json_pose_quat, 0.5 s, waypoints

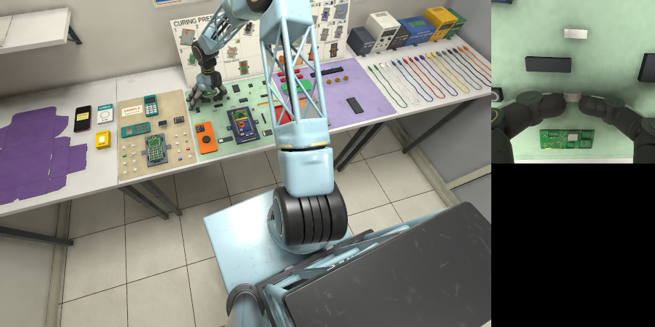R 791 26 5, 0 5 -100, 12 99 5, 12, tips 0 -20 158, 30 111 167, 0 16 160, -30 113 167. Base. Camera -2 178 831, 42 -18 -89, -39 -92 0
{"arm": {"position": [0.791, 0.026, 0.005], "rotation": [0.003, -0.062, -0.998, -0.026], "gripper": 0.012, "thumb": [0.000, -0.020, 0.158], "index": [0.030, 0.111, 0.167], "middle": [0.000, 0.016, 0.160], "ring": [-0.030, 0.113, 0.167]}, "base": [0.000, 0.000, 0.000]}

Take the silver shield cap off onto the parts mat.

{"arm": {"position": [0.791, 0.026, 0.003], "rotation": [0.001, -0.062, -0.998, -0.027], "gripper": 0.013, "thumb": [0.000, -0.021, 0.158], "index": [0.030, 0.110, 0.167], "middle": [0.000, 0.017, 0.160], "ring": [-0.030, 0.114, 0.167]}}
